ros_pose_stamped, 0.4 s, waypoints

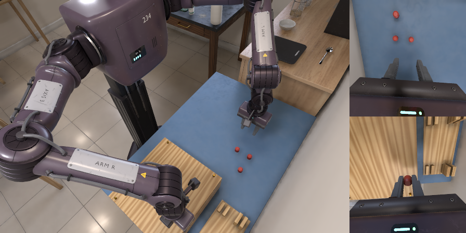R 509 -305 159, 0 0 -100, 100 1 0, 19. L 515 138 142, -1 -3 -100, -100 -2 1, 42. Base. Camera 653 -364 901, -45 39 -80, 75 65 -10
right_pose: {position: {x: 0.5091, y: -0.3048, z: 0.1591}, orientation: {x: -0.702, y: -0.712, z: 0.002, w: 0.001}}
right_gripper: {position: 0.0186}
left_pose: {position: {x: 0.5145, y: 0.1378, z: 0.1422}, orientation: {x: 0.714, y: -0.700, z: 0.009, w: 0.013}}
left_gripper: {position: 0.0417}
base: {forward: 0.0000, left: 0.0000, turn_left: 0.000}

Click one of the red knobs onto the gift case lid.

right_pose: {position: {x: 0.5098, y: -0.3644, z: 0.1545}, orientation: {x: -0.703, y: -0.711, z: 0.003, w: -0.001}}
right_gripper: {position: 0.0000}
left_pose: {position: {x: 0.5477, y: 0.1124, z: 0.1140}, orientation: {x: 0.711, y: -0.703, z: 0.004, w: 0.000}}
base: {forward: -0.0001, left: 0.0000, turn_left: 0.000}
